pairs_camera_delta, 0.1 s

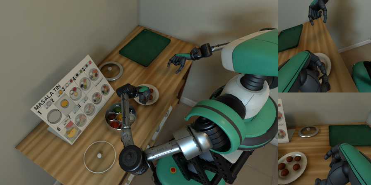R 212 -151 1159, -48 78 41, -62 -63 46, 37, tips 15 11 124, 15 82 126, 6 44 74, -10 40 66, -22 39 59. L 48 47 1060, 31 67 67, -42 73 -54, 0, tips 17 -36 106, 19 -53 108, 7 -43 70, -10 -41 62, -22 -40 57. Base. Camera 999, 0 -59 -81

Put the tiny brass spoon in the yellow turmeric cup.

R: position x=-1 y=+0 z=+0 rotation rx=+0.0 ry=+0.1 rz=+0.0 grip=-1 thumb thumb_x=+0 thumb_y=+0 thumb_z=+0 middle middle_x=+0 middle_y=+0 middle_z=+0 ring ring_x=+0 ring_y=+0 ring_z=+0 little little_x=+0 little_y=+0 little_z=+0 | L: position x=+0 y=+1 z=+0 rotation rx=+0.0 ry=+0.0 rz=+0.0 thumb thumb_x=+0 thumb_y=-2 thumb_z=-1 index index_x=+0 index_y=+2 index_z=-1 middle middle_x=+0 middle_y=+0 middle_z=+0 ring ring_x=+0 ring_y=+0 ring_z=+0 little little_x=+0 little_y=+0 little_z=+1 | base forward=+21 left=+14 turn_left=+6.2
